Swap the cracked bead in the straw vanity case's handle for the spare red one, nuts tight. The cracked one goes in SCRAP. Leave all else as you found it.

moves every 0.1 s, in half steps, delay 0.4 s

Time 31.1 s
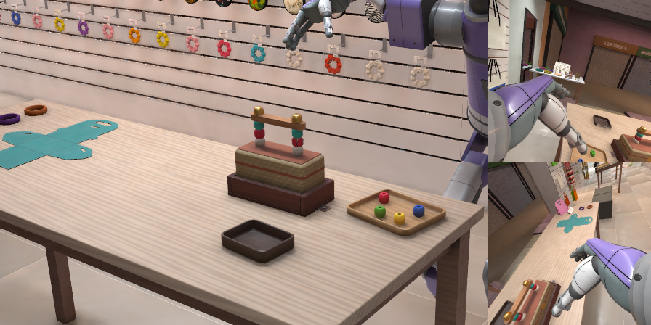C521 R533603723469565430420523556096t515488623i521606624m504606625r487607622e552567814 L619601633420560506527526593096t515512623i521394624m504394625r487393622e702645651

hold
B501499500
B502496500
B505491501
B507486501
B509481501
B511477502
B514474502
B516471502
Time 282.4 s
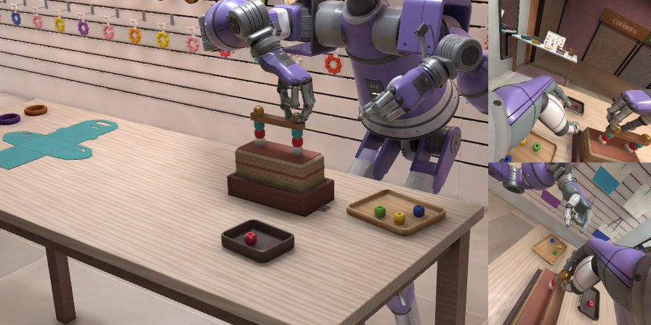C521 R521629659500600500578500437018t515530625i524564626m507561625r490540566e482601740 L556623641422557525530500595022t515479624i515427625m506457574r490460566e651647680

Rt501507498r500500497
R500500500500514500500t501510497i499493498m500496498r500500497e489490514
R498500501500540500500
R498500501501568502500t501511497i499493498r500500497
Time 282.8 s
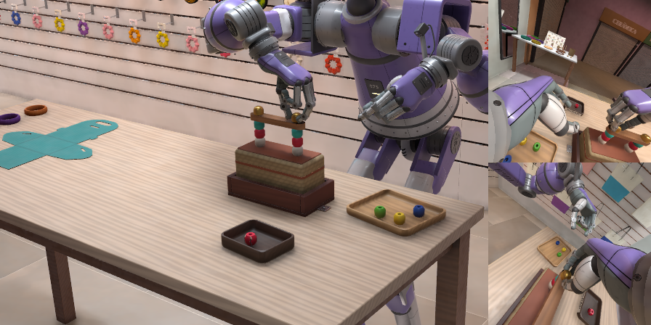C521 R521629659500600500582500443015t515532624i524563626m506560625r490540564e483601739 L556623641422557525531500595022t515479624i515427625m506457574r490460566e651647680

R500500500501588502500t501512497i498492498m500495499
R503500501500600500500t501514496i498491497m500494498r500501497
R503500501499602498500t502515495e504446512
R502500499499604498500r500501498
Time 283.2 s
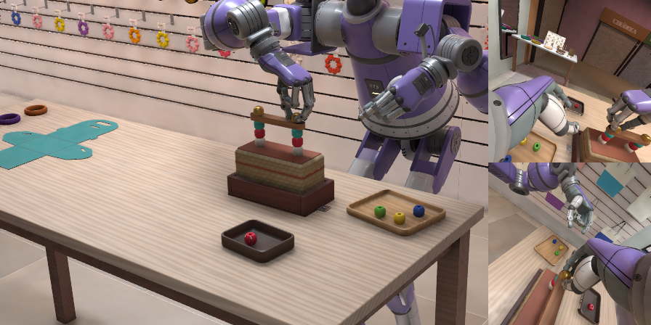C521 R521629659500600500569500428015t515532624i524563626m506560625r490541561e479598743 L556623641422557525531500595022t515479624i515427625m506457574r490460566e651647680

R502500499500606500500r500501498
R504500498500610500500r500501499e560456459
R504500498500614500500
R504500498500614500500e586474444
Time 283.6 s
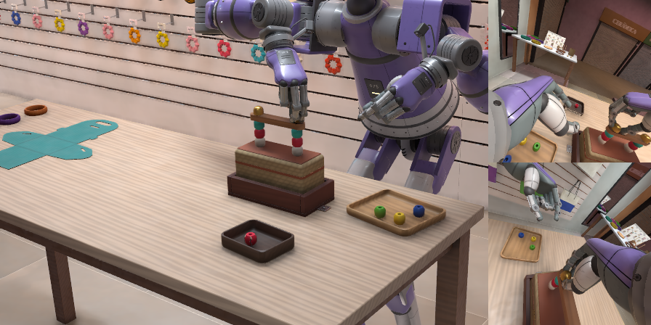C521 R521629660500600501504501400014t514532624i524562625m506559625r490541557e480588746 L556623641422557525531500595022t515479624i515427625m506457574r490460566e651647680

R501500497501612502500
R501500497501600502500t502511497i499494498m500496498
R504500500502564499500t501503500i500498500m500499500
R503502501502520499500t500499500i500501500m500501500
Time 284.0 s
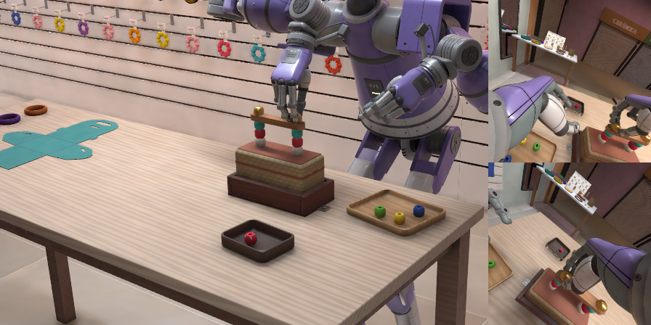C521 R521629659501600500430501428014t514532624i524562625m506559625r490542556e494580736 L556623641422557525531500595022t515479624i515427625m506457574r490460566e651647680

R501502502502478499500t500499500i500501500m500501500e487492509
R500502500500444500500t501499500i500502500m500502500
R500500500500414500500t501498500i500503500m500503500
R498500501502398499500t501495500i500506500m500508500r500499502e417506552
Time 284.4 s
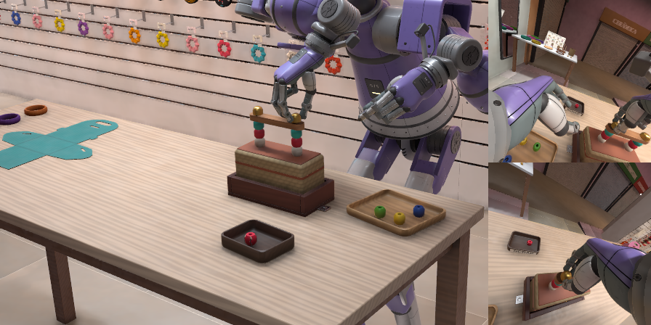C521 R521629659500600500402500478016t514531624i524563626m506560625r490542556e506581729 L556623641422557525531500595022t515479624i515427625m506457574r490460566e651647680

R498500501502390499500t500495500i500504500r500499505
R499498503499386498500t500497500r500499505
R499498503499390498500m500501500r500499506e435542545
R498500501501392497500i499500500r500499505
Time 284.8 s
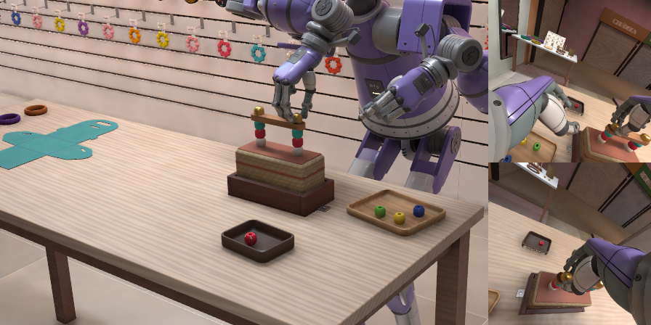C521 R522629659500600500417500444021t514528625i524565625m506562625r490543556e497580734 L556623641422557525531500595022t515479624i515427625m506457574r490460566e651647680

R499500498501394497500
R498502496499396498500t501503500i500498500m500498500r500500502
R496502497499398498500t501509500i500492500m500493500
R497502499500396500500t501504500i500499500m500497500e527536464
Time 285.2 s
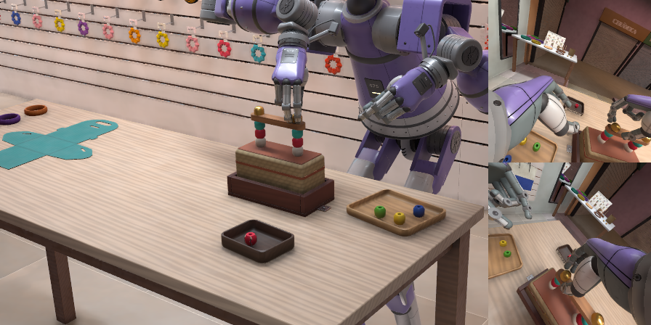C521 R521629660499600501493501400030t514524625i524569625m506569625r490541563e479588746 L556623641422557525531500595022t515479624i515427625m506457574r490460566e651647680

R500500500499424498500t500506499i499497499m500498499r500500499
R502498499499464498500t501509497i499495498m500497498r500500497
R501498502498508501500t501513496i499493498m500495498
R499500503499544503500t501509497i500495499m500497499r500500497
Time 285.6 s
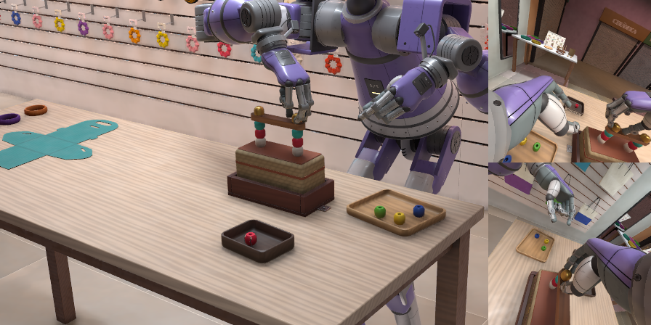C521 R521629659500600501564501423021t515529625i524566626m506565626r490540566e480599742 L556623641422557525530500595022t515479624i515427625m506457574r490460566e651647680

R500500500501572502500t501510497i499492498m500496499r500500497
R500500500500590500500t502511497i499491498m500494498e478458533
R503500501500600500500r500500497
R503500501499602498500t502512496e511438508
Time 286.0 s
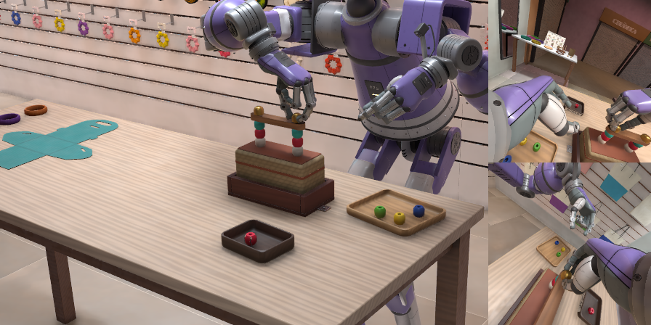C521 R521629659500600500575500434016t515533623i523565625m506563624r490540563e480599742 L556623641422557525531500595022t515479624i515427625m506457574r490460566e651647679

R502500499499604498500r500501497
R502500499500608500500
R501500497500610500500e564458457
R501500497500612500500r500501499
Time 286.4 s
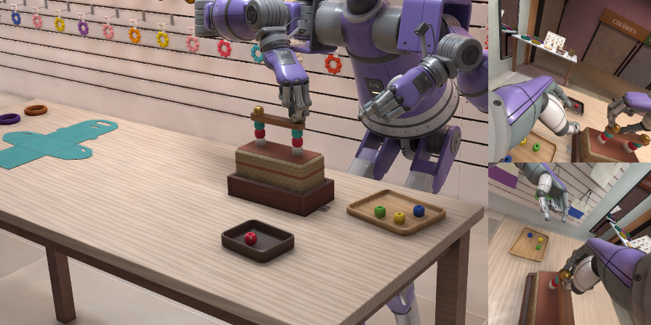C521 R521629660499600501519501402015t515533624i524564625m506562624r490541559e478588747 L556623641422557525531500595022t515479624i515427625m506457574r490460566e651647680

R501500497500614500500
R501500497500614500500e589512436
R502500499501596502500t502508498i499496499m500497499
R503502501503554501500t500501500i500499500m500499500
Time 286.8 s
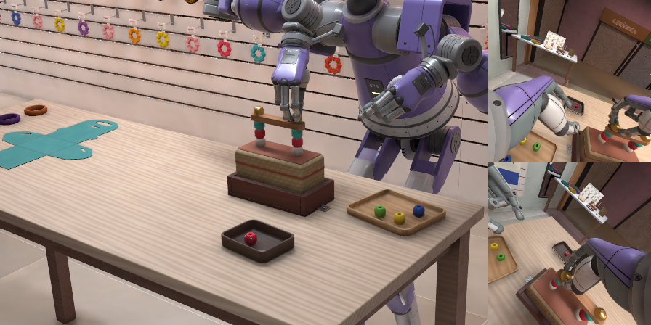C521 R521629659500600500444500417015t514533623i524563625m506561624r490542557e491580739 L556623641422557525531500595022t515479624i515427625m506457574r490460566e651647680

R503502501502512499500t500499500i500501500m500501500
R500502500500470500500t500499500i500502500m500502500
R500500500500438500500t501499500i500503500m500502500
R498500501502410499500t501498500i500503500m500503500e423498547
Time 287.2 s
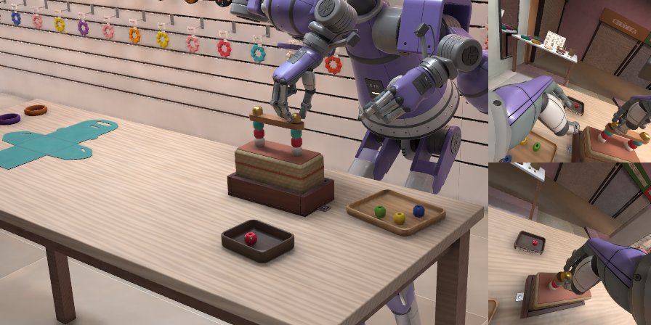C521 R521629659500600500403500476015t514532624i524563625m506562624r490542556e506582728 L556623641422557525530500595022t515479624i515427625m506457574r490460566e651647680

R496500502502394499500t500498500i500503500m500503500
R499498503501386497500t500498499e412520561
R499498503499388498500r500499501
R498500501499388498500t500498500m500502500r500498505
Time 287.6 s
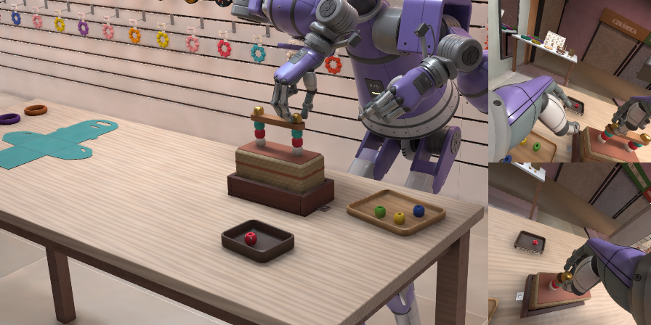C521 R522629659500600500410500457020t514529624i524565625m507563624r490542556e500582731 L556623641422557525531500595022t515479624i515427625m506457574r490460566e651647680

R498502501499392498500m500502501r500499505e456550528
R497500499499394498500m500502501r500499506
R499500498499396498500t501501501i500497500m500499501r500500506
R499502498499398498500t501507501i500495500m500492500
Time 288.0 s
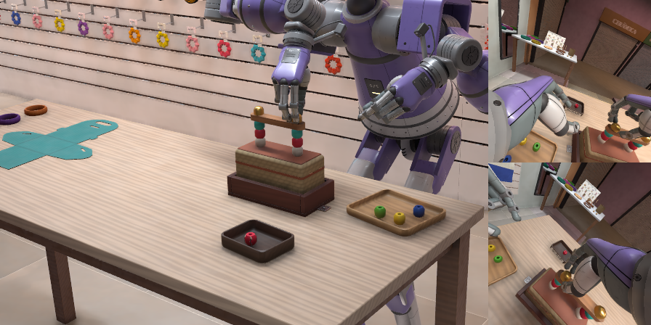C521 R521629659499600501467501406025t515527623i524568625m507566624r490542557e483585743 L556623641422557525531500595022t515479624i515427625m506457574r490460566e651647680

R499502498500400500500t500510500i500495500m500495500r500500502
R500502500500430500500t500505500i500499500m500494500
R500502500500468500500t500500499i500498500m500499500
R500500500500490500500t501506498i499496499m500497499r500500499
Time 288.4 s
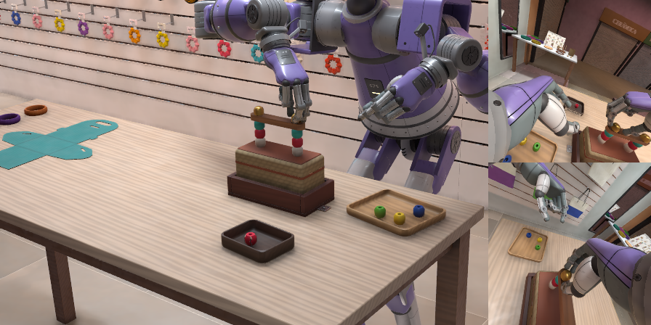C521 R521629659499600500551501414026t515526624i524567625m507567626r490540565e479598744 L556623641422557525531500595022t515479624i515427625m506457574r490460566e651647680

Rt501511496i499493498m499495497r500500497
Ri499494498
Rt500510497r500500497
R500500500500504500500r500500497
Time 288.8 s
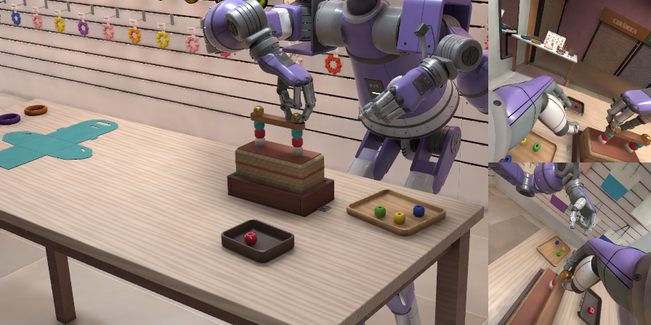C521 R521629659500600500582500442018t515531624i524565626m507563626r490540566e483601739 L556623641422557525531500595022t515479624i515427625m506457574r490460566e651647680

R500500500500526500500r500500497e484488517
R498500501500552500500t501511497i499494498m500495498r500500497
R498498501498578501500r500501497
R501498502500594500500t502513496i499493498m500494498r500501497
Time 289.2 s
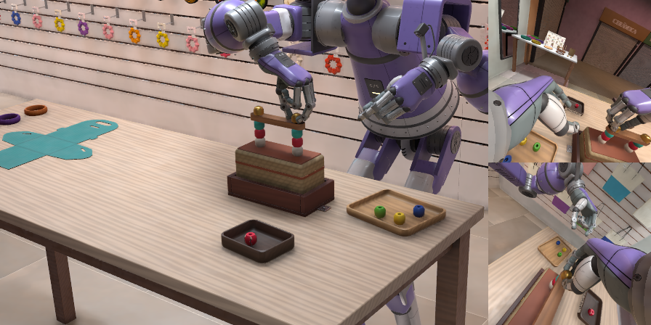C521 R521629659500600500582500443015t515533624i524564625m506562625r490540563e483601739 L556623641422557525531500595022t515479624i515427625m506457574r490460566e651647680

R503498501500602500500t502514496e495446521
R502500499500602500500m500493498r500501498
R502500499500606500500
R502500499499610498500t501514496r500501499e549448469
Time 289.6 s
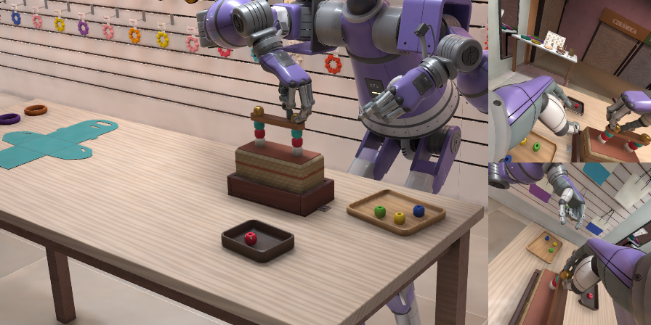C521 R521629659499600500550501413015t515533624i524563625m506562625r490541559e477596746 L556623641422557525531500595022t515479624i515427625m506457574r490460566e651647680

R501500497500614500500
R501500497500614500500
R501500497500612500500e588484443
R502500499500612500500
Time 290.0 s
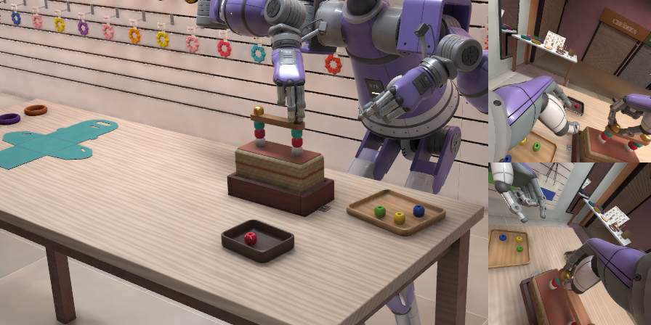C521 R521629660500600501477501403014t515533624i524563625m506561625r490542556e483584743 L556623641422557525531500595022t515479624i515427625m506457574r490460566e651647680

R502500499501586502500t501508498i499497499m500497499
R503500501501548502500t500499500i500499500m500499500
R501500502500502500500i500501500m500501500
R500502500502462499500t500499500i500502500m500502500e470492517
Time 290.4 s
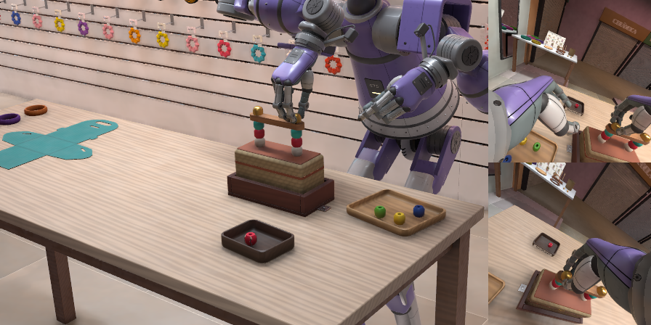C521 R521629659501600500418501443014t514533624i524563625m506561625r490543556e496580734 L556623641422557525531500595022t515479624i515427625m506457574r490460566e651647680

R498500501502432499500t500499500i500503500m500503500
R498500501500406500500t500498500i500503500m500503500
R498500501499392498500t500495500i500504500m500505500r500499504e412510557
R498498501499386498500t501495500r500499505
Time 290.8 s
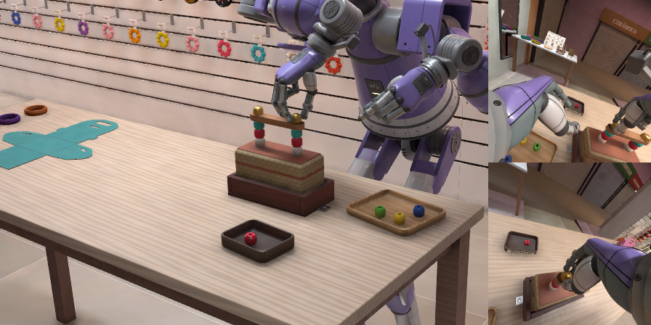C521 R522629659500600500404500473018t514530624i524564625m506562626r490543556e503581730 L556623641422557525531500595022t515479624i515427625m506457574r490460566e651647680

R499498503500388500500t501497500r500499505
R498500501500392500500r500499505e443544539
R500500500501392497500r500499505
R499500498501394497500
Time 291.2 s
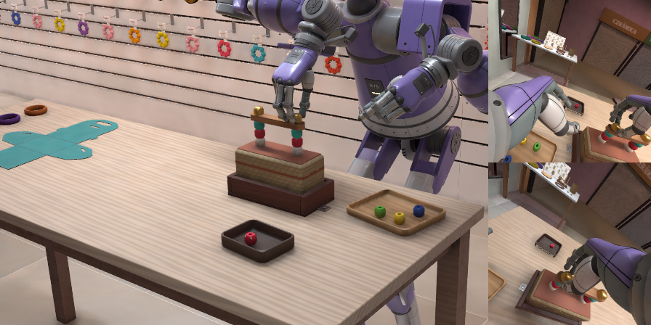C521 R521629659500600500444500417026t514526624i524568625m506567626r490542558e486583741 L556623641422557525531500595022t515479624i515427625m506457574r490460566e651647680

R497500499499396498500t500505500i500496500m500495500
R497502499499396498500t500510500i500491500m500494500e513544476
R499502498499404498500t500505500i500490500m500494500
R502500499499438498500t500505500i499501500
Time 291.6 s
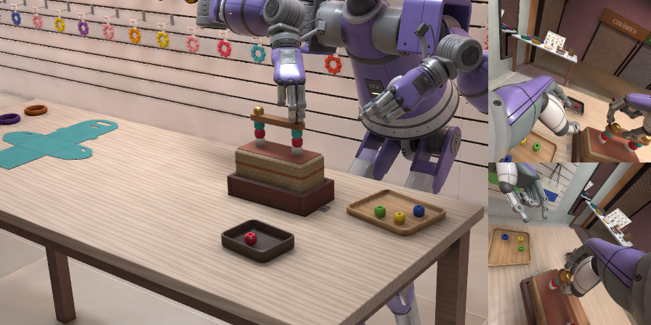C521 R521629660499600501520501402030t515525624i524569625m506568626r490540565e478593746 L556623641422557525531500595022t515479624i515427625m506457574r490460566e651647680

R500500500500480500500t500503499i499498499m500498499
R498500501501524502500t501510497i499496498m500497498r500500498
R501500502501556502500t501512496i499493498m500496498r500500497
R501500502498582501500t501510497m500495498r500500497e468464538
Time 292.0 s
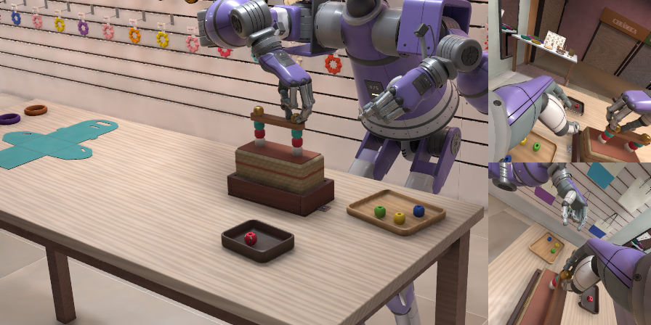C521 R521629659500600500578500438017t515531625i525563626m506562626r490540566e482600740 L556624641422557525530500595022t515479624i515427625m506457574r490460566e651647679

R500500500498596501500t502512496i499492498m500494498r500500497
R502498499500602500500t502513496r500500497
R502500499499604498500t502514495m500493497r500500497
R502498499499604498500r500501497e538442481
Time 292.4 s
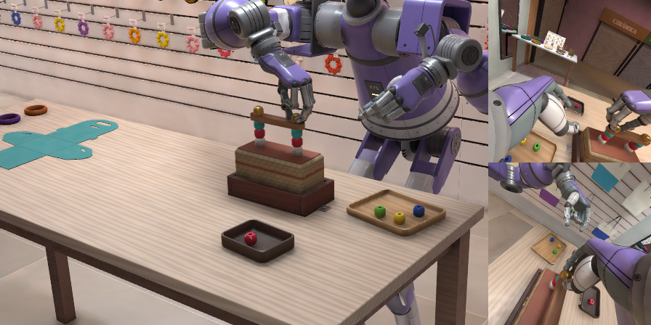C521 R521629659499600501562501421015t515533624i524563625m506562625r490541563e478597745 L556623641422557525531500595022t515479624i515427625m506457574r490460566e651647680

R502498499500608500500r500501497
R502498499500612500500
R501498497500614500500
R501498497501612502500m500495498r500501499
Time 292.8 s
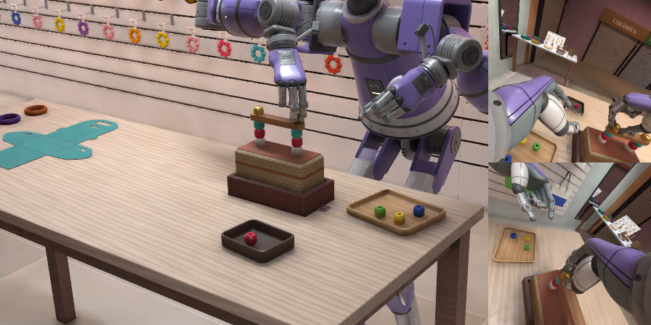C521 R521630660500600500492500400014t515533624i524562625m506561625r490541560e481585745 L556623641422557525531500595022t515479624i515427625m506457574r490460566e651647680

R504500498501610502500t502513496i498493498r500501499e591516437
R503500501501580502500t501506498i499497499m500498499
R503500501500538500500t500499500i501500500m500499500r500499501
R501500502502494499500i500501500m500501500r500499501
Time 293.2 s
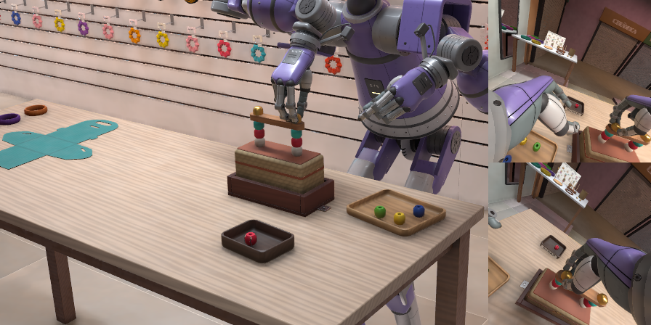C521 R521629659501600500422501437014t515533624i524562625m506561625r490542557e497580734 L556623641422557525531500595022t515479624i515427625m506457574r490460566e651647680

R500500500502456499500t500499500i500502500m500502500
R498500501500426500500t501499500i500503500m500503500e435494539
R498498501499402498500t500497500i500504500m500504500
R499498503502392499500t500495500i500504500m500505500r500499504e415512558
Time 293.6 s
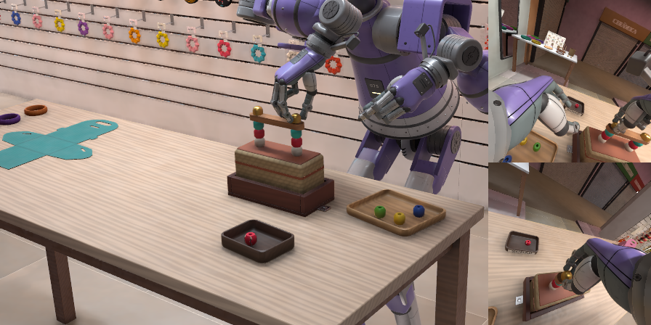C521 R521629659500600500402500479017t514531624i525563625m506562625r490542557e505582729 L556623641422557525531500595022t515479624i515427625m506457574r490460566e651647680

R498498501502386499500i499503500r500499506
R500500500501388497500r500499506e433534549
R498500501499386498500r500500504
R498500501499390498500r500500503
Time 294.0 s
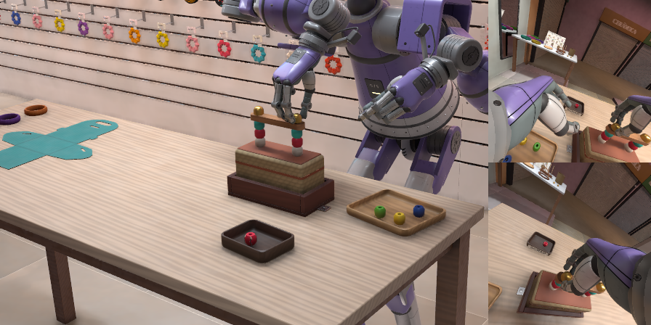C521 R521629659500600500431500428024t515528624i525567625m506566625r490541557e489583738 L556623641422557525531500595022t515479624i515427625m506457574r490460566e651647680

R497502499499394498500
R499502498499394498500t501506500i500494500m500495500
R499502498499396498500t501511500i500489500m500490500
R499502498499414498500t501505499i500498499m500498499
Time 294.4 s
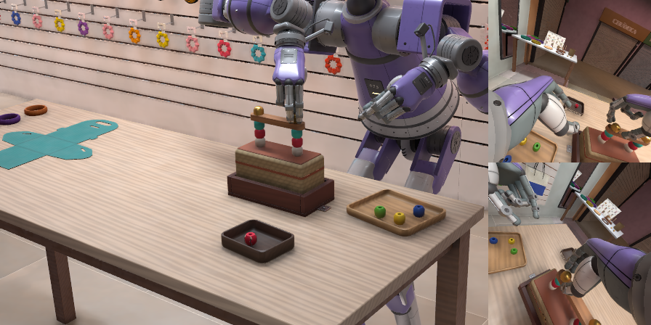C521 R521629660499600501505501400030t514524624i524569625m506569625r490540564e478591746 L556623641422557525531500595022t515479624i515427625m506457574r490460566e651647680

R500502500500450500500t500501500i500500499m500499500
R498502501500482500500t500503499i499495499m500498499
R498500501500496500500t500509498i499491499m500494499r500500498
Rt501514496i499489498m500491497r500500497e499492503
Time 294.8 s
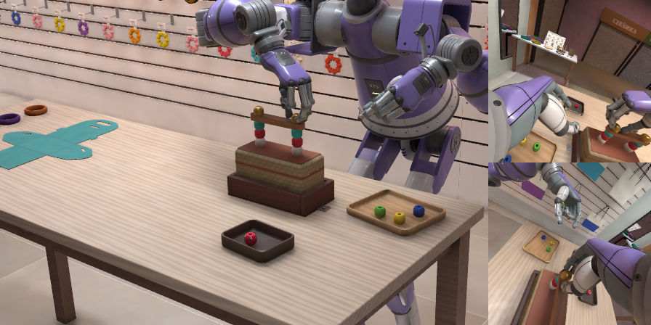C521 R521629659500600500573500431017t515531624i524564626m506563626r490540566e481601740 L556623641422557525530500595022t515479624i515427625m506457574r490460566e651647680

Rt501514496r500500497
Rr500500497
Ri498491497r500500497
R498500501501512502500r500500497
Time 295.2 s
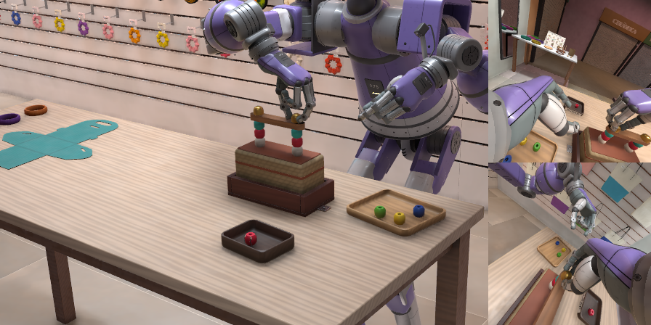C521 R521629659500600500582500443016t515532624i524563626m506562625r490540565e483601739 L556623641422557525531500595022t515479624i515427625m506457574r490460566e651647680

R498502501501538502500r500501497
R498502501500566500500
R498500501500588500500t502514495r500501497
R498500501500600500500e484450530
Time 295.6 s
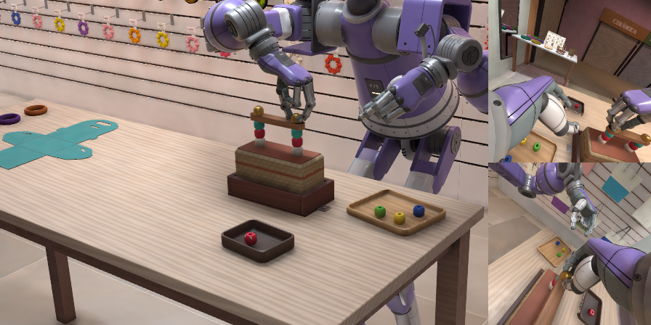C521 R521629659500600500581500442015t515532624i525562626m507561625r490540561e482600740 L556623641422557525531500595022t515479624i515427625m506457574r490460566e651647680

R500502500498602501500
R500502500498602501500t503514496r500501499
R502500499500606500500e541448475
R502500499500612500500
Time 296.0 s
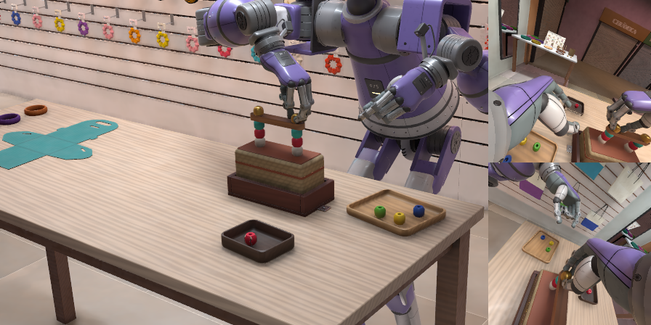C521 R521629659500600501542501409015t515532624i524562626m507561625r490542557e478594746 L556623641422557525531500595022t515479624i515427625m506457574r490460566e651647680

R502500499500614500500
R502500499500614500500e583476446
R501502497500610500500
R502500499501604502500t501511496i499494498m499496498
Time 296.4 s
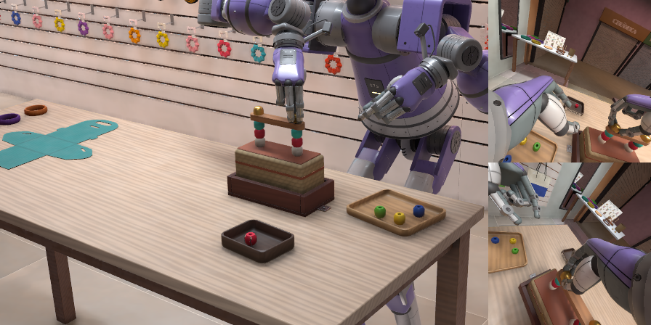C521 R521629659500600501467501406015t516532624i524562626m507561625r490543556e485583742 L556623641422557525531500595022t515479624i515427625m506457574r490460566e651647680

R502502499500568500500t501504499i500498499m500499499
R502502499t500499500i500501500m500501500
R500500500500480500500t501499500i500502500m500501500e486490512
R500500500500446500500t501499500i500502500m500502500
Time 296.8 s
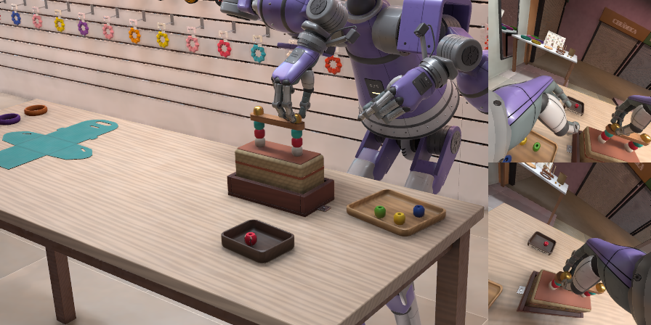C521 R521629659500600500408501460015t516531624i524562625m507560625r490543556e503581730 L556623641422557525531500595022t515479624i515427625m506457574r490460566e651647680

R500500500500418500500t501498500i500503500m500502500
R498500501502398499500t500495500i500506500m500506500r500499502e418504552
R498498501502388499500t499494500m500506500r500499505
R501498502499390498500t499497500i499503500r500498506
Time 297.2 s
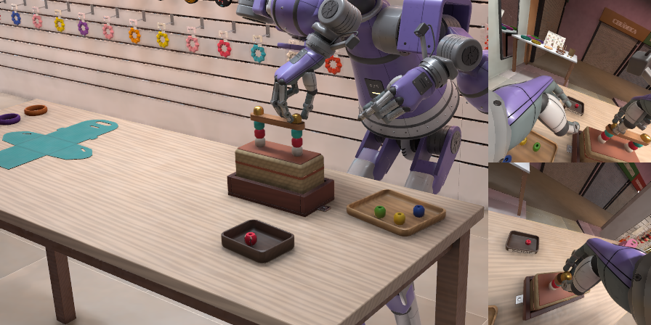C521 R521629659500600500406500467019t515529624i524563625m506562625r490543556e501580731 L556623641422557525531500595022t515479624i515427625m506457574r490460566e651647680

R500498500499388498500r500499506e433538549
R498500501501392497500t500501500r500499505
R497500499501394497500
R497502499499396498500t500501500i500499500r500500502
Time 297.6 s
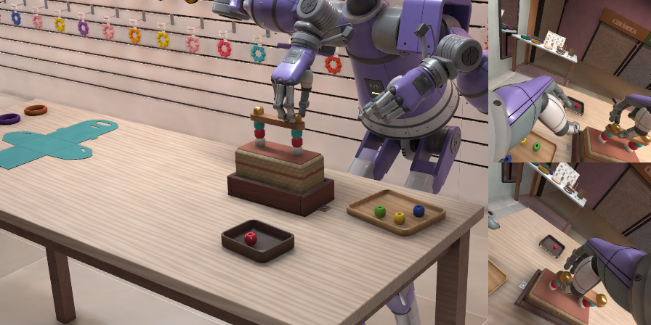C521 R521629659499600501443501418028t515525624i524568625m506567625r490542558e489582739 L556623641422557525531500595022t515479624i515427625m506457574r490460566e651647680

R497502499499398498500t500506500i500493500m500494500
R499502498499398498500t500508500i500492500m500492500
R501502497499420498500t500505499i500498499m500498499
R500502500500456500500t501508497i499497498m500499498r500500497e522506478
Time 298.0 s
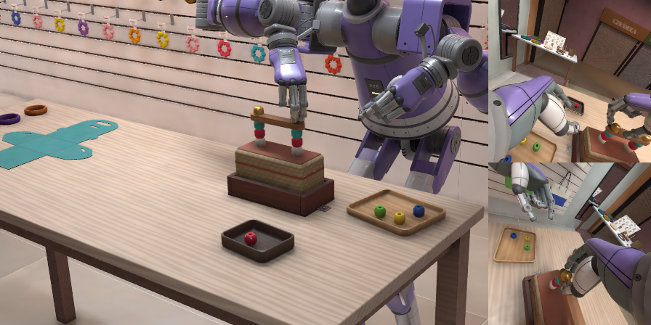C521 R521629660499600501530501404030t515524624i524569625m507569625r490540565e478594746 L556623641422557525531500595022t515479624i515427625m506457574r490460566e651647680

Rt501511496i499496498m499498498
R500500500498498501500t501510497r500500497
Ri499493498m500495499r500500497
R500500500500500500500i499492498
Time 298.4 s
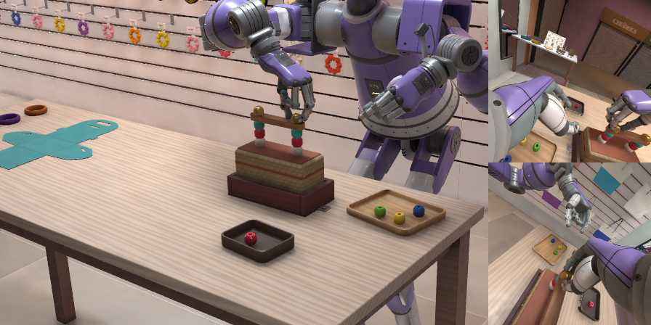C521 R521629659500600500580500440019t515531624i524564625m506564624r490540566e483600739 L556624641422557525530500595022t515479624i515427625m506457574r490460566e651647680

Rt500509498r500500497
R500502500500512500500t501514496i499491498m500494498r500501497
R500502500500530500500t500509498i499494499m500496499
R500502500500546500500t501512496i499493498m500495498r500501498
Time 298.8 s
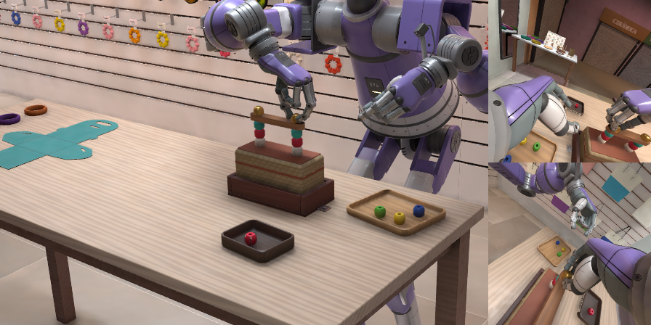C521 R521629659500600500582500443015t516534623i523564625m506562624r490540561e483600739 L556623641422557525531500595022t515479624i515427625m506457574r490460566e651646680

R500502500500558500500t502514496i499491498m499494498r500501498e477476529 Le502500499
R500502500500564500500t502516494i499490497m499493497
R500502500500564500500t502517494m500492497r500501499
R499502498500564500500t503518494i498489496m500492497
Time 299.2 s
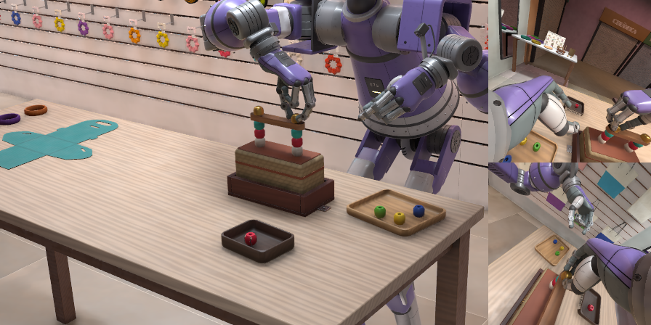C521 R521629659500600500573500432014t514534623i523563625m506562624r490541558e480599742 L556623641422557525531500595022t515479624i515427625m506457574r490460566e651646680

R499502498500564500500
R500504500500564500500e513464498
R500504500500564500500
R499504498500564500500
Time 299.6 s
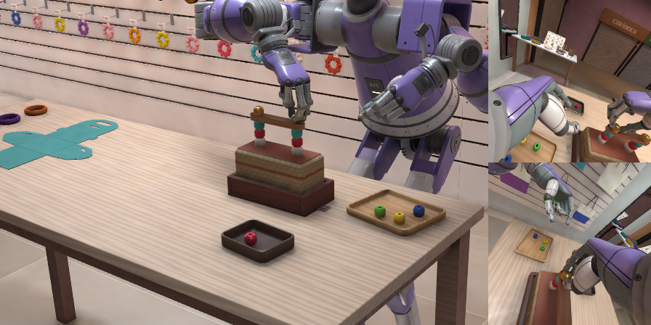C521 R521629660499600500540500409013t514534623i524562625m506561624r490542556e477594746 L556623641422557525531500595022t515479624i515427625m506457574r490460566e651646680

R499504498500566500500e530470480
R499504498500566500500
R501504497500566500500
R501504497501564502500
